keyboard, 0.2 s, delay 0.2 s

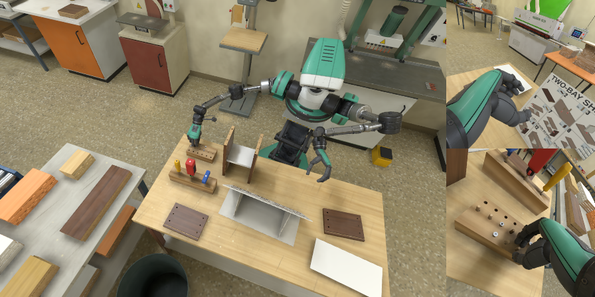R -133 1148 906, 0 100 0, -34 0 -94, 15, tips 15 31 125, 23 62 125, 7 62 125, -10 40 66, -21 39 60. L 464 932 546, -54 58 -60, -70 9 71, 42, tips 15 -18 124, 21 -75 126, 3 -75 125, -13 -76 122, -28 -78 109. Base. Camera 1209, 2 80 60, 100 -3 0

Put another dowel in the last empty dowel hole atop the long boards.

R> x11 thumb 0 2 0 index 0 -5 0 middle 0 -3 -1
